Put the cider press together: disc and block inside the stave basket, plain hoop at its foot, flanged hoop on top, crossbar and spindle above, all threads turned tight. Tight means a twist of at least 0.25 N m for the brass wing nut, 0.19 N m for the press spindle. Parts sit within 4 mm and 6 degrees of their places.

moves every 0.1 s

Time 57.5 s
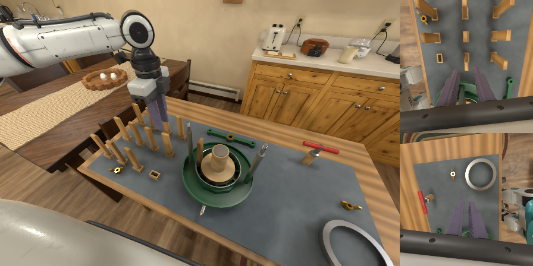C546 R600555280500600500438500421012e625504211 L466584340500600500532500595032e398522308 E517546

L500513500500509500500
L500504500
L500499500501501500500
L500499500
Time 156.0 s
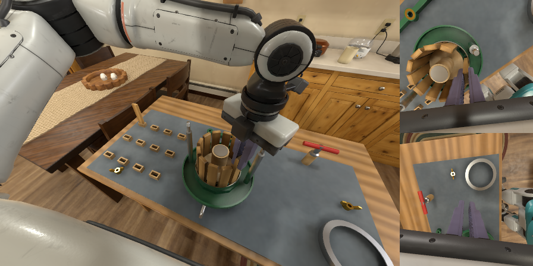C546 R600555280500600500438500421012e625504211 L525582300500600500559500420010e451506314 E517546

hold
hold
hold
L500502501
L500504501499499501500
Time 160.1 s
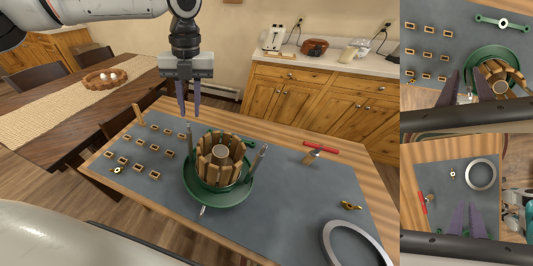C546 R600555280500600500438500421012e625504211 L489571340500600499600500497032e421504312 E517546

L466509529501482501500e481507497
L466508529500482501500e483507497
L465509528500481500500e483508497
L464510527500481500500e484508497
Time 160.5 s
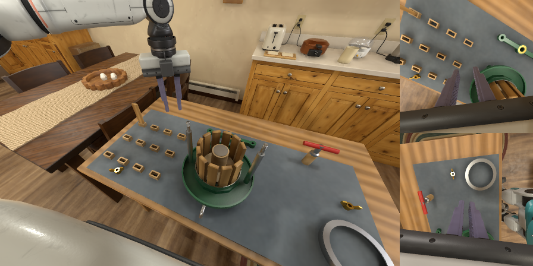C546 R600555280500600500438500421012e625504211 L474574353501600499597500526032e413508311 E517546

L464509527501482500500e485507497
L464509527501482501500e488507498
L464509526500482501500e491507498
L463509526500482501500e492507498
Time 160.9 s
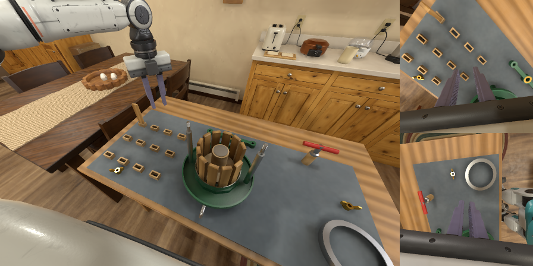C546 R600555280500600500438500421012e625504211 L458578365500600499586500552032e407511310 E517546

L463508526501482500500e493508500
L463509525501482500500e495506500
L464509525500482500500
L464509525500481501500
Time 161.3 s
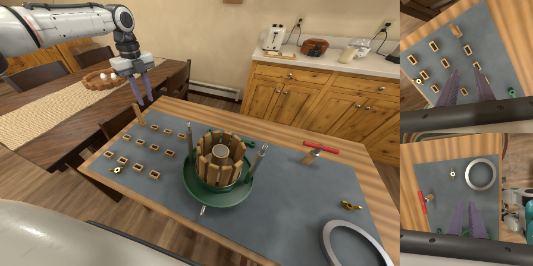C546 R600555280500600500438500421012e625504211 L441582376501600499568500574032e405515310 E517546

L464509525501482501500
L465508524501483500500
L467507523501484500500
L472507519500486501500
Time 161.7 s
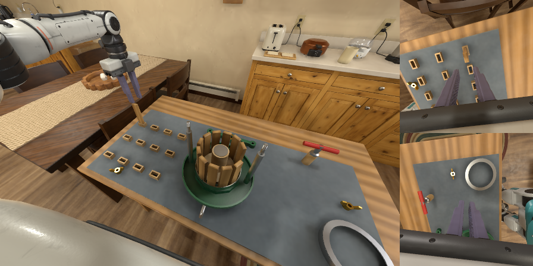C546 R600555280500600500438500421012e625504211 L426586386501600500546500589032e408520313 E517546

L479505515500490501500
L489503508501495501500
hold
hold
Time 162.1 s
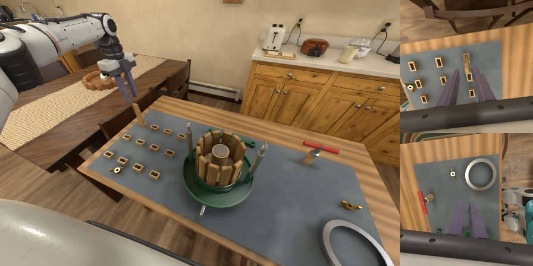C546 R600555280500600500438500421012e625504211 L422587389500600500540500592032e412522315 E517546

L500499501
hold
hold
L500510500
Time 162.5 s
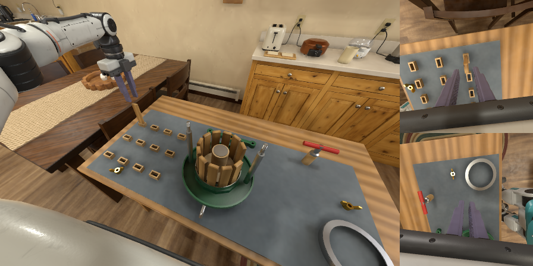C546 R600555280500600500438500421012e625504211 L422587390500600500540500592032e412522315 E517546

L500520500
L500526501e499507501
L500526500
L501521500
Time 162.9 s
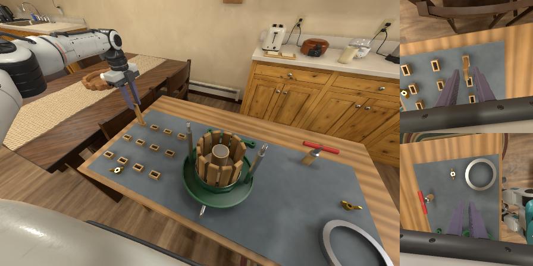C546 R600555280500600500438500421012e625504211 L422598389500600500540500592032e411525315 E517546

L500516500
L500509500
hold
hold
L500499500500500500468
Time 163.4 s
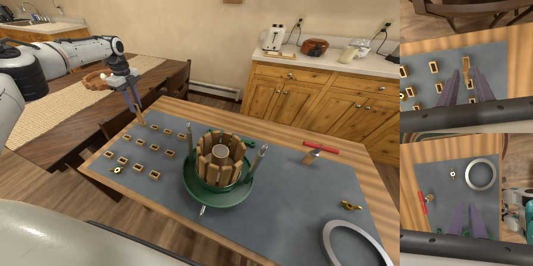C546 R600555280500600500438500421012e625504211 L422602389500600500540500592032e411527315 E517546

hold
L500500500
hold
hold
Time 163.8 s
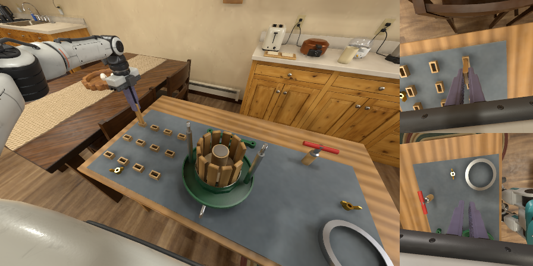C546 R600555280500600500438500421012e625504211 L422602389500600500540500592010e411527315 E517546

hold
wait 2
L500491500
L500480500
L501470499500503500500
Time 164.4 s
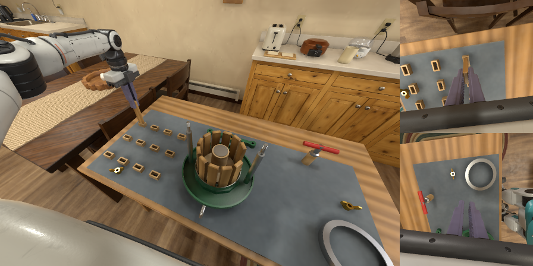C546 R600555280500600500438500421012e625504211 L422596389500600500541500591010e411526315 E517546

L505463497500508500500
L513459491500512500500
L522459483500514500500e493475492
L529463477500515500500e491476490
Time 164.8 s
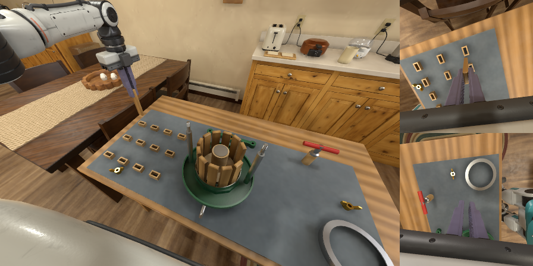C546 R600555280500600500438500421012e625504211 L429578384500600501557500582010e409517312 E517546

L534470473499515500500e492481490
L538477471499515499500e494485492
L540481470499515499500e496488493
L541484469499515500500e500489495
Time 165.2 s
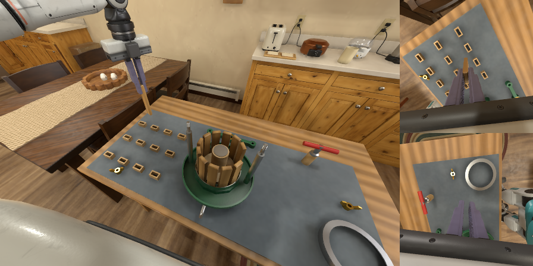C546 R600555280500600500438500421012e625504211 L446568371500600501575500567010e406510308 E517546

L541486469499516500500e503491497
L542487469499516499500e506490498
L542487469499515499500
L542486468500515500500
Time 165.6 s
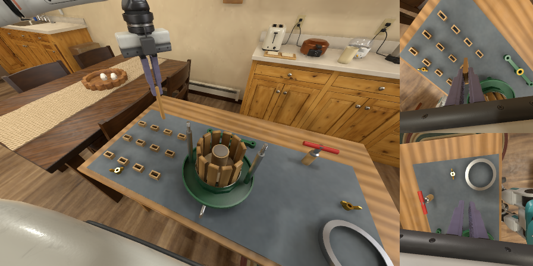C546 R600555280500600500438499421012e625504211 L464562357500600500588500547010e408505307 E517546

L542486468500515500500
L541486469499515500500e518488501
L541487469499515499500e520486500
L542487469500516499500e522488501
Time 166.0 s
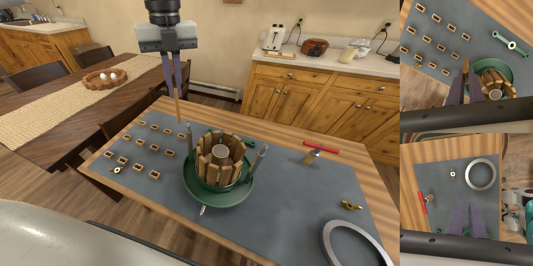C546 R600555280500600500438500421012e625504211 L483556343500600500597500525010e416500308 E517546

L542487469500516500500e525489502
L541487468499515500500e528489501
L541487468499515500500e529489499
L541486469500515499500e531490498
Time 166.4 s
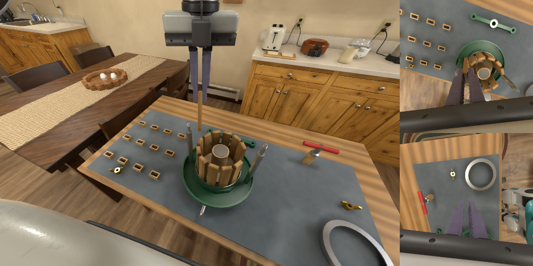C546 R600555280500600500438500421012e625504211 L501550329499600500600501501010e428495308 E517546

L542486469500515499500e533491497
L542487469500515499500e535491496
L542490469500516500500e536492494
L541498469500516500500e537496495
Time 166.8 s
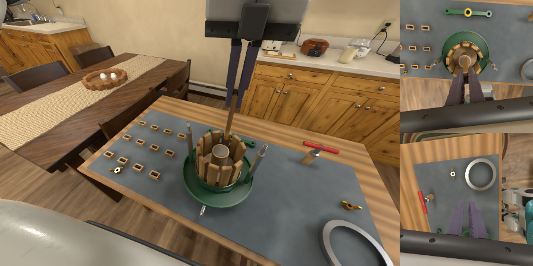C546 R600555280500600500438500421012e625504211 L520545315499600501597501477010e444491306 E517546

L539508471499515499500e534502496
L528527480499512499500e521509502
L514543490500509499500e509516509
L505551497500505499500e501519513
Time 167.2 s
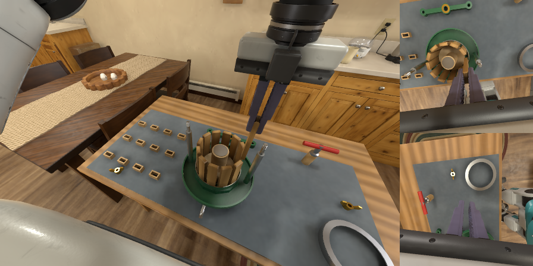C546 R600555280500600500438500421012e625504211 L530559307500600500592500461010e455494306 E517546

L501551499e499519513
L499545500e500517511
L499538500500500500500e501515508
L500529500e502512505
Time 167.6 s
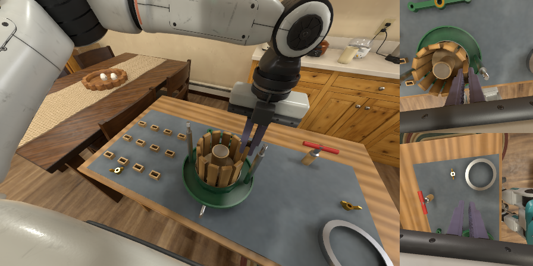C546 R600555280500600500438500421012e625504211 L530577307500600500592500461010e455502311 E517546

L500521500e502508503
L500510500
hold
L500500500
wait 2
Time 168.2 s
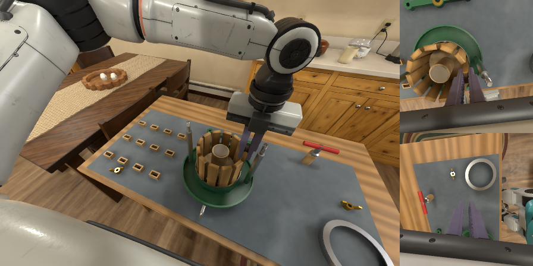C546 R600555280500600500438500421012e625504211 L530582307500600500592500461010e455504312 E517546

L500502500
L500504501
L500505501
L500505500
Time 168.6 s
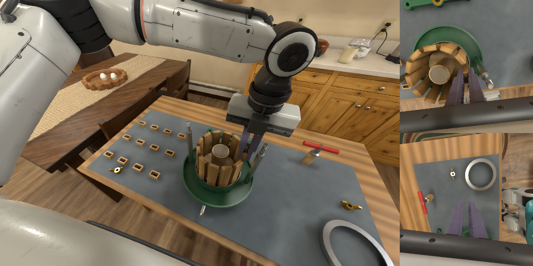C546 R600555280500600500438500421012e625504211 L530583308500600500592500461010e456505312 E517546

L500505499
L500505500
L500505500
L500505500
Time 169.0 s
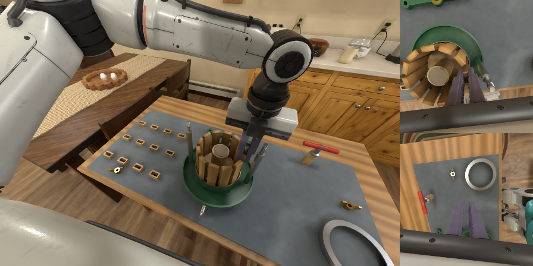C546 R600555280500600500438500421012e625504211 L530586307500600500592500460010e456506313 E517546

L500505500
L500505500
L500506500
L500505500500500500510
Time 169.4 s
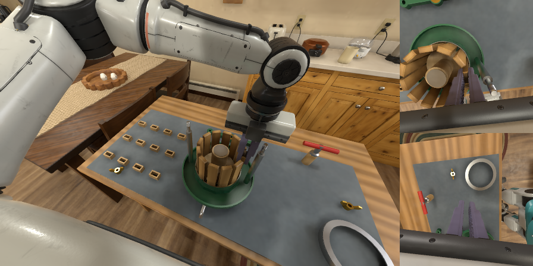C546 R600555280500600500438500421012e625504211 L530588307500600500592500460010e456507313 E517546

L500503500500500500509
hold
hold
hold
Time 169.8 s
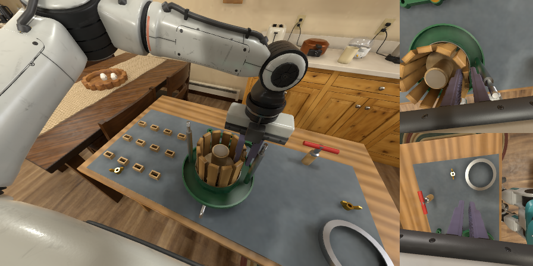C546 R600555280500600500438500421012e625504211 L530589307500600500592500460020e456507314 E517546

hold
hold
hold
hold
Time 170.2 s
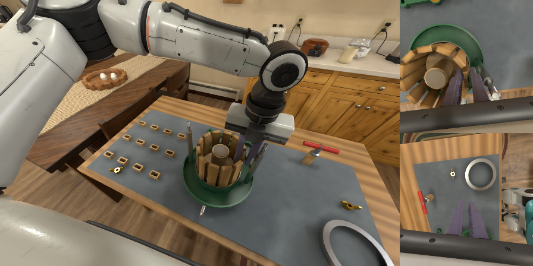C546 R600555280500600500438500421012e625504211 L530589307500600500592500460019e456507313 E517546

hold
hold
hold
E493499
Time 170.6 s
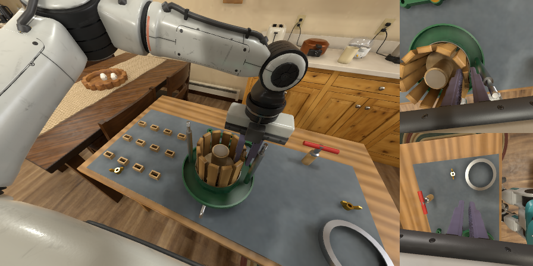C546 R600555280500600500438500421012e625504211 L530589307500600500592500460019e456507313 E517546

E472497
E440494
E407491
E384488
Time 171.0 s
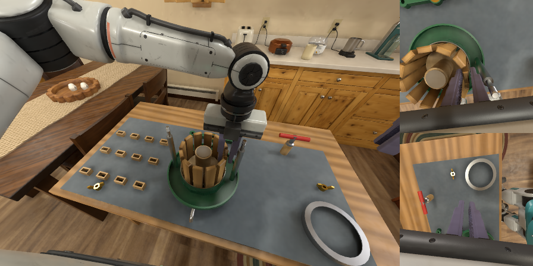C545 R588555300500600500456500410012e626504238 L513589312500600500598500481019e440508303 E505545

E378487
E389489
E416492
E451495
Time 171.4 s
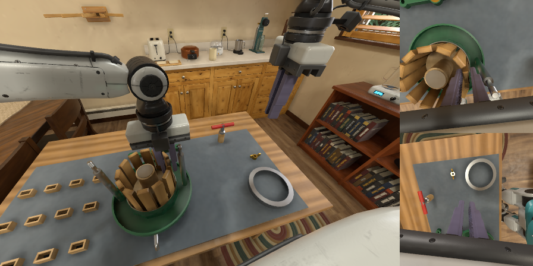C542 R544556333500600500503500400012e608505296 L473590309500600500596500529019e413509266 E477542

hold
hold
hold
hold
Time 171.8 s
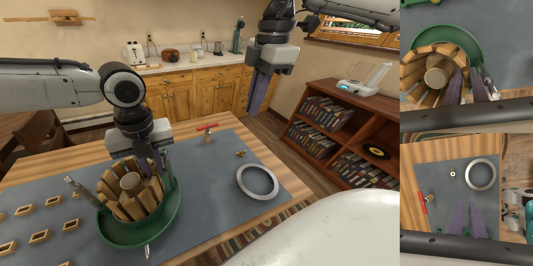C541 R536557336500600500511500401012e602506304 L467590307500600500593500536019e410509259 E472541

hold
hold
R506505501 L500491500
R512512502 L500480500
R517519503 L500470500e503485494
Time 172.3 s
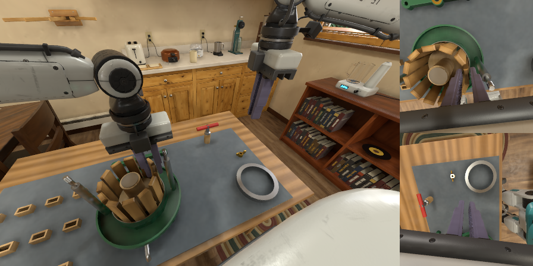C541 R540560337500600500511500401012e604508304 L467585306500600500593500536019e410507258 E472541

R519525504 L499463499e503482492
R520533504 L494457496499498500500e499481488
R518539503501500500530 L486456492499496500500
R515543503e514532496 L473468484500494500500
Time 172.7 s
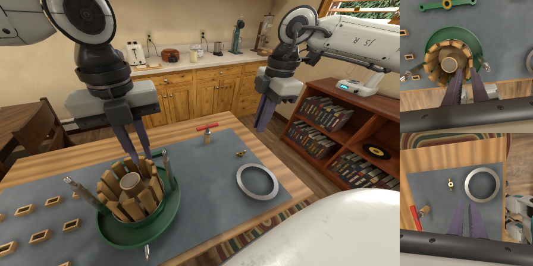C541 R548576338500600500511500401012e611519302 L462567304500600500592500540019e409499253 E472541

R513545502e511530496 L461482476500492500500
R510546502e509525495 L454491473500492500500
R507546502e506519496 L454494472499492500500
R505546501e504517498 L454495472499492501500
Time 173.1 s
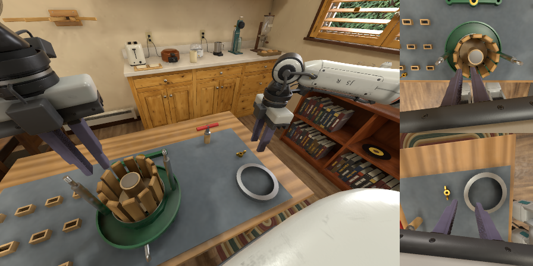C541 R552596339500600500511500401042e616530300 L443562292501600500586499551019e394498237 E472541

R504545501500500500500 L454496472499492501500
R503540500 L453496473499491500500e475507459
R502534500 L453496472499491500500e478508458
R501528500 L454495472500492501500e480511459
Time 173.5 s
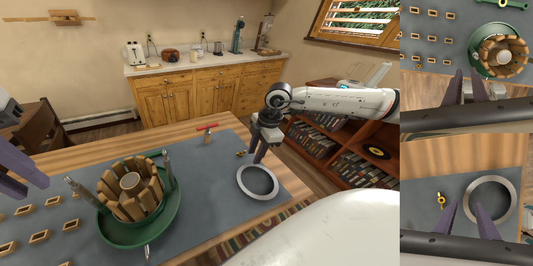C541 R553614339500600500511500401042e616535300 L422560280501600501578499562019e382501219 E472541

R500521500 L454495473500492501500e483514461
R500512500 L454495473499492500500e487514462
L455495473499492500500
L458495474499493501500
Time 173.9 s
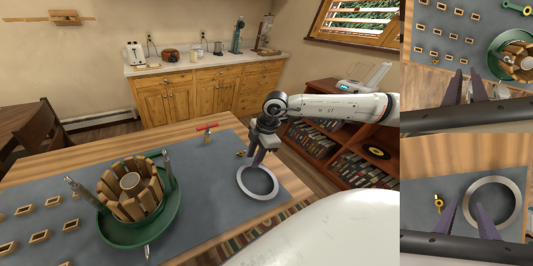C541 R553618339500600500511500401042e616535300 L402558268501600501570499571019e376508201 E472541

L463496477499494501500
L470497483500494501500
L477498487500496501500
L488499493499498501500
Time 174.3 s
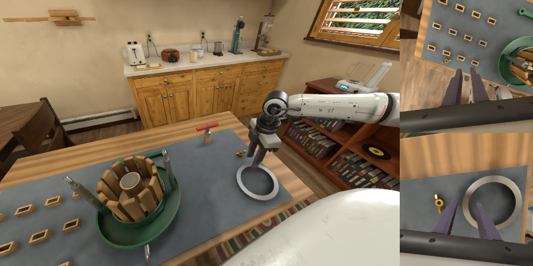C541 R553618339500600500511500401042e616535300 L390557261501600501565499576019e374514191 E472541

L496499498
hold
L500500501500500500500
R500501500
